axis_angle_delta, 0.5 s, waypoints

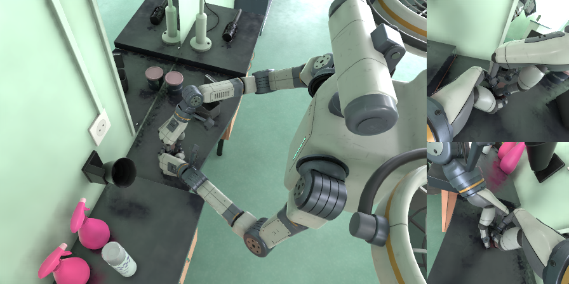R 477 -40 46, 0 1 -100, 50 87 1, 0, tips 23 46 119, 17 55 123, 7 45 62, -10 43 56, -22 42 51. L 482 -47 20, 17 -79 -59, -98 -20 0, 28, tips 19 -25 124, 23 -69 126, 6 -67 124, -10 -43 56, -22 -42 51. Camera 228 479 973, 11 -54 -84, -96 -28 5

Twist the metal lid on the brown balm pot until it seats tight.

right position: 0.1 -0.3 -0.1; rotation: -0.97 -0.24 0.01 0.4; gripper: 3.9; thumb: -1.1 -4.2 0.5; index: -0.2 2.4 0.3; middle: -0.1 -0.1 1.1; ring: 0.0 -0.2 0.8; little: 0.1 -0.2 0.8
left position: 0.0 0.2 0.0; rotation: -0.44 -0.69 0.58 0.1; gripper: 1.3; thumb: -0.5 -2.5 -0.8; index: -0.2 1.6 -0.5; middle: 0.0 1.1 -0.4; ring: 0.0 0.1 0.0; little: 0.1 0.0 0.0
